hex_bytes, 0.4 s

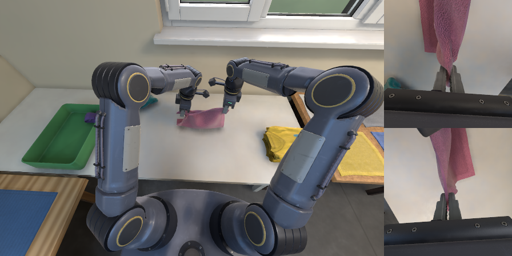R 160 535 479, -4 100 1, 20 0 98, 3. L -50 576 493, -20 98 0, -1 0 -100, 7. Base. Head 3 55. Camera 728, 0 82 57, 100 0 0

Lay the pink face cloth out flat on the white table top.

7B86979537FF80081BFFF82695A90E7C9890687EE4800800800800800
